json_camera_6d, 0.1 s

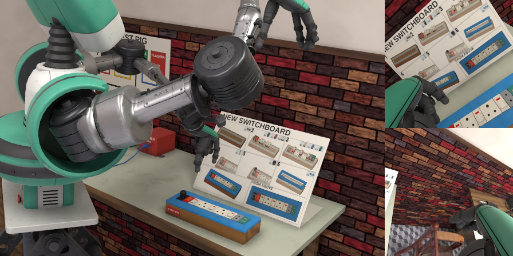R 201 -189 1074, -6 95 31, 92 -6 38, 96, tips 15 -12 123, 21 106 124, 4 106 125, -13 107 122, -28 104 102. L 40 104 1400, -7 95 31, -57 22 -79, 49, tips 15 -3 124, 15 -91 126, 6 -44 74, -10 -40 66, -22 -39 59. Base. Camera 744, 6 -95 -31
{"right": {"position": [0.201, -0.189, 1.074], "rotation": [-0.377, -0.309, 0.873, 0.924, -0.062, 0.377], "gripper": 0.096, "thumb": [0.015, -0.012, 0.123], "index": [0.021, 0.106, 0.124], "middle": [0.004, 0.106, 0.125], "ring": [-0.013, 0.107, 0.122], "little": [-0.028, 0.104, 0.102]}, "left": {"position": [0.040, 0.104, 1.400], "rotation": [0.818, 0.228, -0.528, -0.571, 0.216, -0.792], "gripper": 0.049, "thumb": [0.015, -0.003, 0.124], "index": [0.015, -0.091, 0.126], "middle": [0.006, -0.044, 0.074], "ring": [-0.010, -0.040, 0.066], "little": [-0.022, -0.039, 0.059]}, "base": [0.000, 0.000, 0.000]}

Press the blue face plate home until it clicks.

{"right": {"position": [0.201, -0.190, 1.074], "rotation": [-0.378, -0.309, 0.873, 0.924, -0.063, 0.377], "gripper": 0.096, "thumb": [0.015, -0.012, 0.123], "index": [0.021, 0.106, 0.124], "middle": [0.004, 0.106, 0.125], "ring": [-0.013, 0.107, 0.122], "little": [-0.028, 0.104, 0.102]}, "left": {"position": [0.038, 0.096, 1.393], "rotation": [0.818, 0.233, -0.527, -0.571, 0.213, -0.793], "gripper": 0.049, "thumb": [0.015, -0.003, 0.124], "index": [0.015, -0.091, 0.126], "middle": [0.006, -0.044, 0.073], "ring": [-0.010, -0.040, 0.066], "little": [-0.021, -0.039, 0.059]}, "base": [0.000, 0.000, 0.000]}
